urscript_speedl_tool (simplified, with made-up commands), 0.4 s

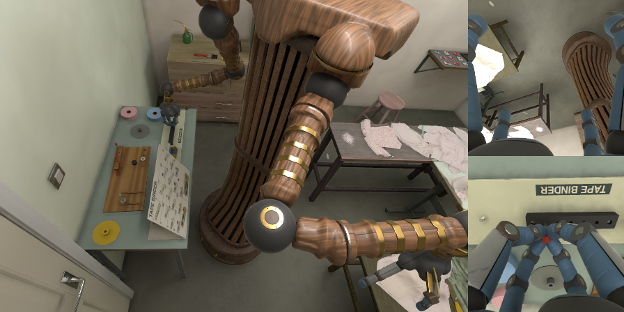R -296 1255 1203, -1 100 1, -69 0 -72, 7, tips 0 -13 178, 13 0 179, 0 14 178, -13 0 179. L 535 737 191, 0 100 0, -91 0 -42, 195, tips 0 110 179, 110 0 179, 0 -110 179, -110 0 179. Base. Camera 1339, 8 79 60, 100 -10 0

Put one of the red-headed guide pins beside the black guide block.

right: speedl(in_tool([-0.001, 0.000, 0.014, 0.00, 0.00, 0.00]), a=5)
right: rq_move(255)
right: set_thumb([0.000, 0.000, 0.000])
right: set_index([0.000, 0.000, 0.000])
right: set_middle([0.000, 0.000, 0.000])
right: set_ring([0.000, 0.000, 0.000])
left: speedl(in_tool([0.000, 0.000, 0.000, 0.00, 0.00, 0.00]), a=5)
left: rq_move(0)
left: set_thumb([0.000, 0.000, 0.000])
left: set_index([0.000, 0.000, 0.000])
left: set_middle([0.000, 0.000, 0.000])
left: set_ring([0.000, 0.000, 0.000])
set_base([0.000, 0.000, 0.000])
